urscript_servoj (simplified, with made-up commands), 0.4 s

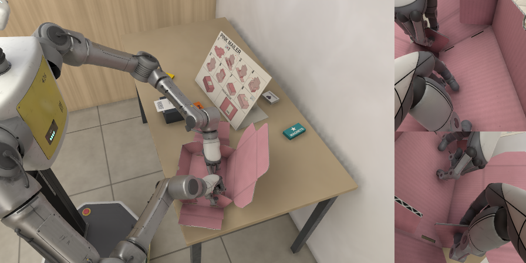R joints 32 33 -63 100 11 -50 7, 625 -75 855, 42 -22 -88, 47 88 0, 0, tips 19 43 121, 20 57 123, 7 49 68, -11 47 60. L joints 42 36 -61 87 77 -49 -38, 602 88 809, 0 -1 -100, -14 99 -1, 34, tips 14 -16 124, 17 -86 126, 7 -47 80, -11 -43 72. Torso joints 839. Base. Camera 519 -635 1884, 3 66 -75, 100 -4 0
right: servoj([0.5647, 0.5708, -1.0931, 1.7503, 0.2005, -0.8783, 0.1156])
right: rq_move(255)
right: set_thumb([0.019, 0.043, 0.121])
right: set_index([0.020, 0.057, 0.123])
right: set_middle([0.007, 0.049, 0.068])
right: set_ring([-0.011, 0.047, 0.060])
left: servoj([0.7365, 0.6209, -1.0641, 1.5122, 1.3490, -0.8490, -0.6666])
left: rq_move(172)
left: set_thumb([0.014, -0.016, 0.124])
left: set_index([0.017, -0.086, 0.126])
left: set_middle([0.007, -0.047, 0.080])
left: set_ring([-0.011, -0.043, 0.072])
set_torso([0.839])
set_base([0.000, 0.000, 0.0000])

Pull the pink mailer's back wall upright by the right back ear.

right: servoj([0.4926, 0.4413, -1.0573, 1.6776, 0.0063, -1.0023, 0.2590])
right: set_thumb([0.021, 0.070, 0.106])
right: set_index([0.026, 0.032, 0.104])
left: servoj([0.7312, 0.5985, -1.0765, 1.4683, 1.3433, -0.8398, -0.6785])
left: rq_move(144)
left: set_thumb([0.013, -0.013, 0.126])
left: set_index([0.013, -0.102, 0.128])
set_torso([0.838])
set_base([0.000, 0.000, -0.0004])
